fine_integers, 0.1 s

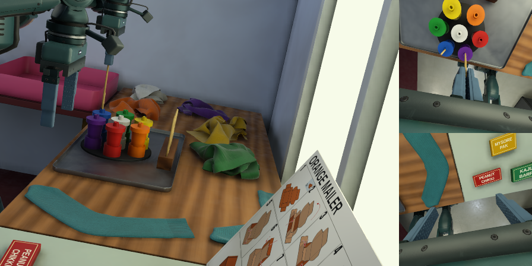R 378 -381 1033, 0 0 -100, 0 -100 0, 110. L 356 172 1040, 0 0 -100, 2 -100 0, 4. Base. Camera 610 -1282 1292, 2 96 -27, 98 3 18
37783,-38070,103288,-31413,8,-2,11000,35554,17243,103989,31376,247,19,353,0,0,0

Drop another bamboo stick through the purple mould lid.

37792,-38068,103274,-31415,7,3,11000,34534,16801,103258,31338,257,-84,0,18,-2,-3
